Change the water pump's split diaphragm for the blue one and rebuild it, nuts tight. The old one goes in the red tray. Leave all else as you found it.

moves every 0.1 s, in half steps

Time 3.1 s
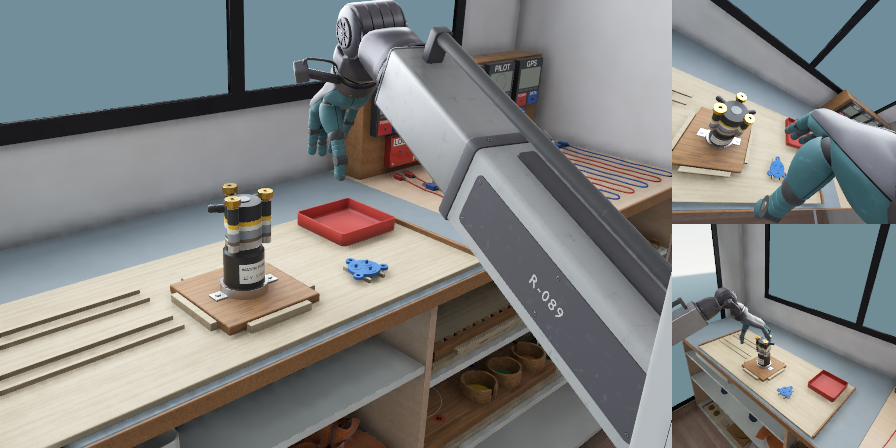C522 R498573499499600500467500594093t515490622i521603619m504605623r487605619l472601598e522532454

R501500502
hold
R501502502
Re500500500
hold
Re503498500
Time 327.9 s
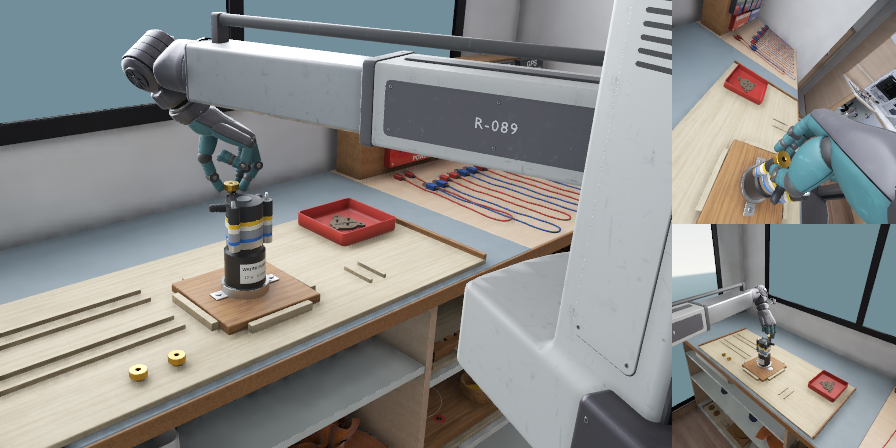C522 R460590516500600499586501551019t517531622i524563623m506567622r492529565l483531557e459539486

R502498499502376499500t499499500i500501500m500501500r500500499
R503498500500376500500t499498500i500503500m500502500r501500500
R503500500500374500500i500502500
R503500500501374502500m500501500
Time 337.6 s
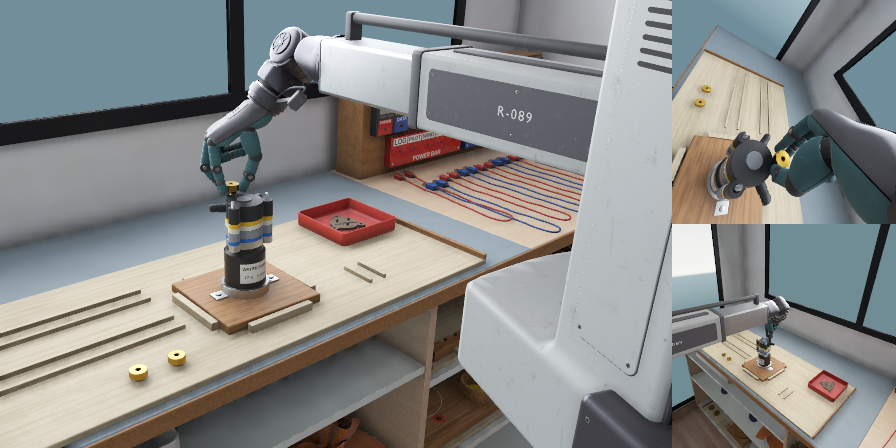C522 R461590516501600499400501490016t515532622i524563623m506564622r492529569l484530560e502539507

R498500501504620502500r500499496l500500498
R500500503504618502500
R498500504503616500500r500500496l500501499
R498500504504618499500
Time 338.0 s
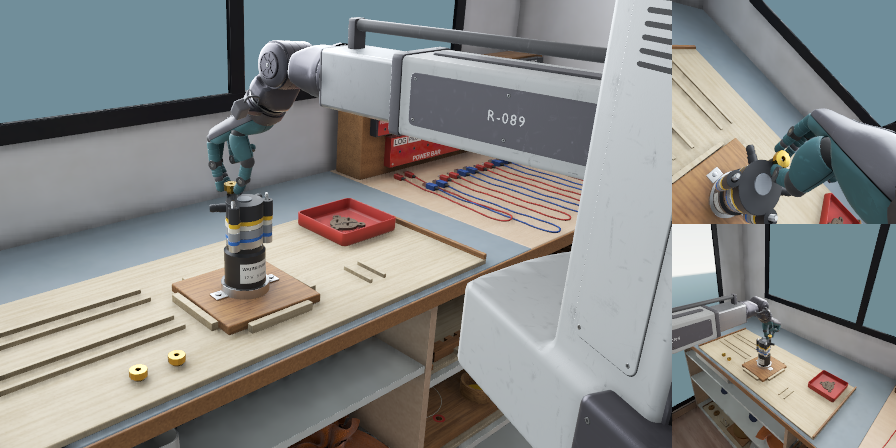C522 R460590515500600498427501569016t515532622i523562623m506564622r492528566l483530558e502539486

R499498506504618499500
R499498506504618499500r500500497l500500499
R500498507504620499500
R500496507504622499500
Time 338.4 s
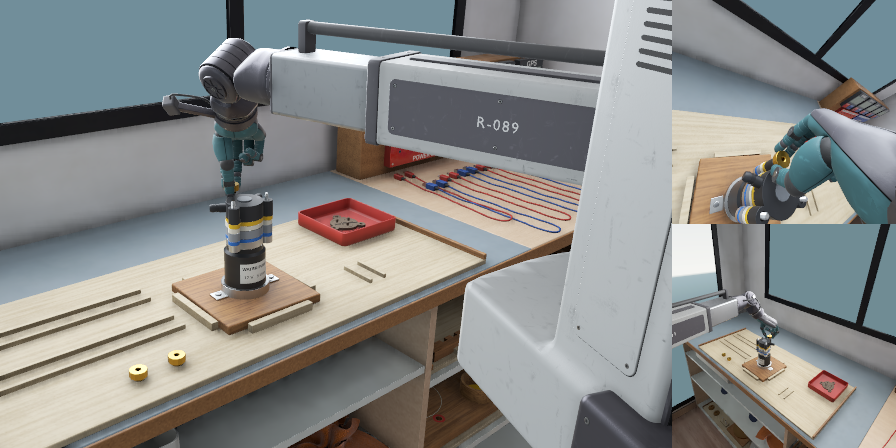C522 R460590516499600499505501600016t514532622i523562623m506564622r492528564l483531556e486539475

R500496507502622499500
R502496506500622497500
R502496506500622497500
R502496506500622497500
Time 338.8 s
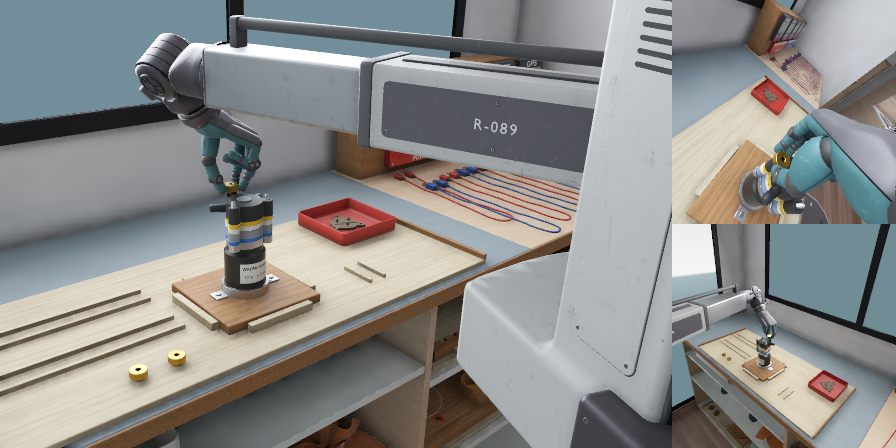C522 R460590516498600500580501560016t514532622i523562622m506564622r492528564l483531556e464539482

R502496503499620498500
R502496503498582497500
R502496503498534497500
hold
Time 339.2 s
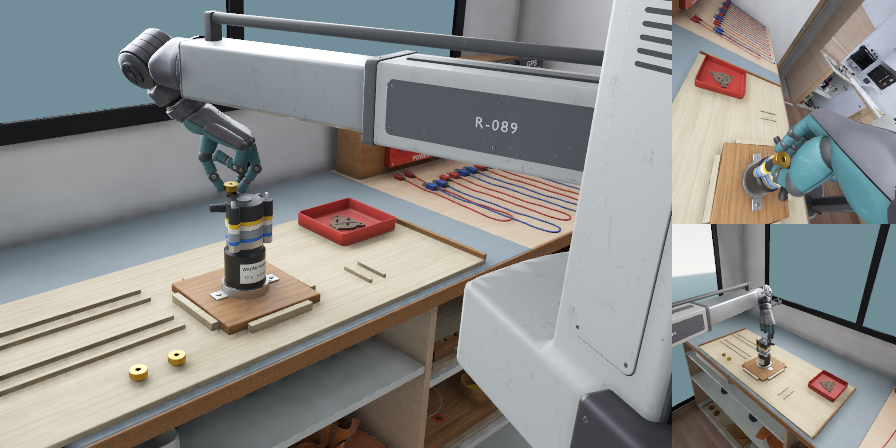C522 R460590516500600500599500516016t514532622i523562623m506565623r492528564l483531556e454539494

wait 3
R503496500
R503494500
hold
R503494500500502500500
hold
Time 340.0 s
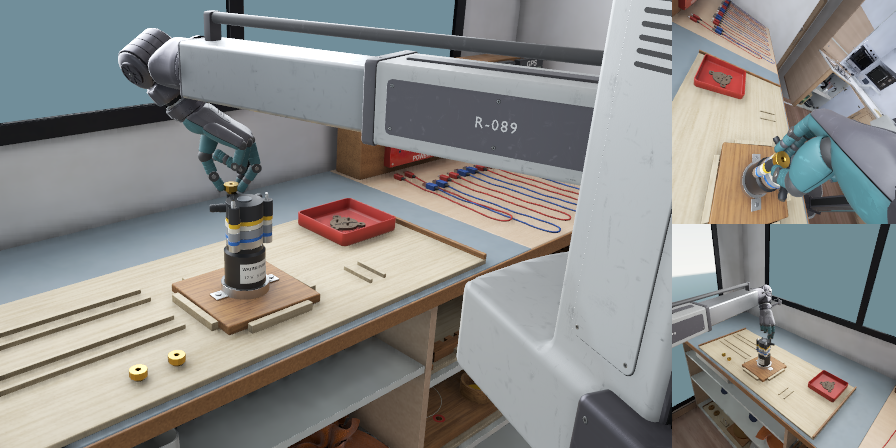C522 R460590516500600500599500516016t514532622i523562623m506565623r492528564l483531556e454539495

hold
R503496500500494500500t502509497i500497499m500495498
R503496500500482500500t500502500i500499500m500499500r500500499
R503496500500444500500t500499500i500501500m500501500r500500501
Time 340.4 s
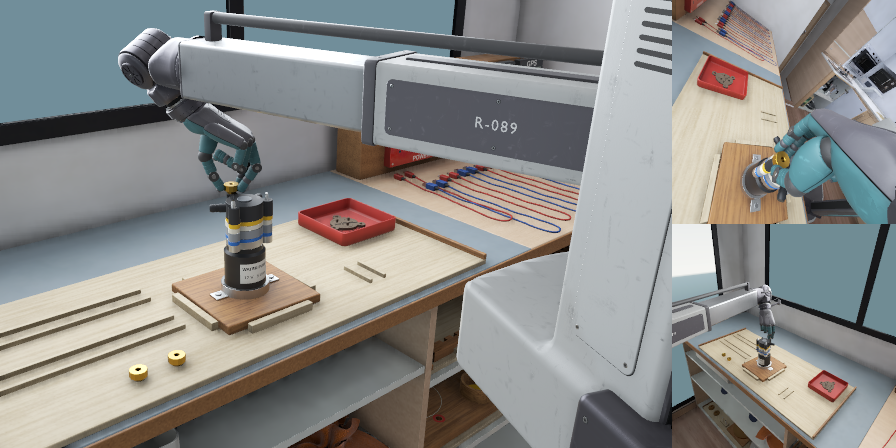C522 R460590516500600500598500521017t515531622i524562623m506565623r492528564l483531556e454539493

R501496502498404501500r499500500
R502498499500382500500t499500499i500501500m500502500r500500499
R502500499500376500500t499500499i500502500r500500499
R502502499500376500500t499498499i500503500m500503500
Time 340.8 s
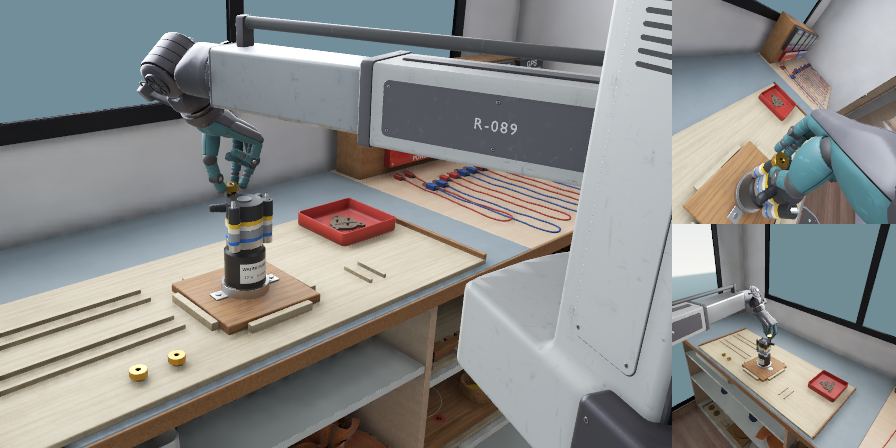C522 R460590516500600499555501584021t514529622i524564623m506567623r492528564l483531556e469539478

R503502500500376500500m500502500
R502502499500376500500t499498500m500501500
R502500499500376503500i500501500r500500503l500500502
R503500500500376503500t501499500i500502500r500500505l500500508
